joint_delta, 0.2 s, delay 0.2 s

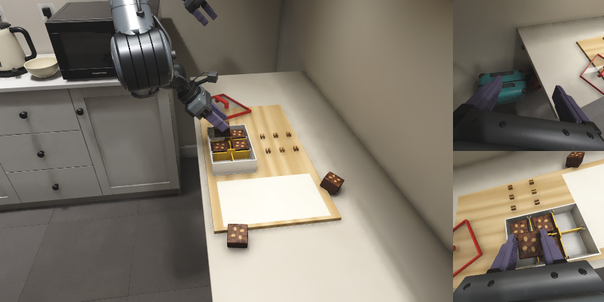R joints -5 45 -79 110 75 -50 -142, 269 -269 109, 62 -26 -74, -38 -93 0, 43. L joints 21 66 -43 84 -36 14 -136, 523 386 221, 49 -54 -68, -74 -67 0, 94. Torso joints 653. Base. Camera -89 -1013 626, 36 71 -61, 89 -45 0

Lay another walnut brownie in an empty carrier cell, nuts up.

R479470517499494522453499 L500500500501500500501500 B500500500
